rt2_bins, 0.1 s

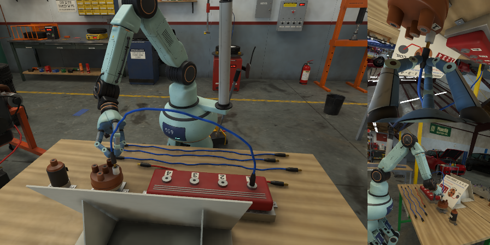R 513 94 158, 52 65 -55, -68 70 19, 6, tips 0 -23 145, 5 0 146, -5 2 147. Base. Camera 900 594 555, -76 -48 -44, -53 85 -1

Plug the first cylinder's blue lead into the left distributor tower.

0 128 128 128 128 128 128 222 128 130 127 126 127 126 130 127 126 128 128 128
